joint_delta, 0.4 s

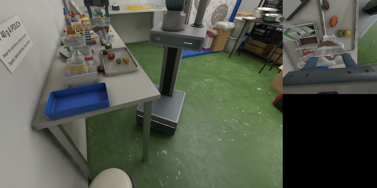R joints -2 33 -54 106 31 58 -105, 435 -299 1076, 0 0 -100, -64 77 0, 66. Torso joints 602. Base. Camera 1029 191 1236, -69 -30 -66, -40 92 0

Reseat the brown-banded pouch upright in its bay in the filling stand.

R509497512495492500467502 B500500500
